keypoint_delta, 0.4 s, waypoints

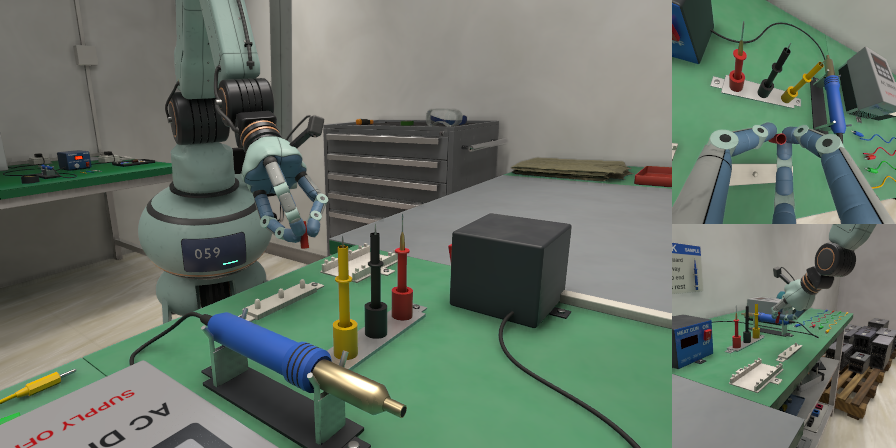R -55 167 599, 35 66 -67, -86 -5 -51, 6, tips 0 -18 146, 6 3 145, -7 4 146. Base. Camera 288, -1 26 97, 100 3 0

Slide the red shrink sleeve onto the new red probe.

R584431491508516528523515527t500506498i495498497m506495497
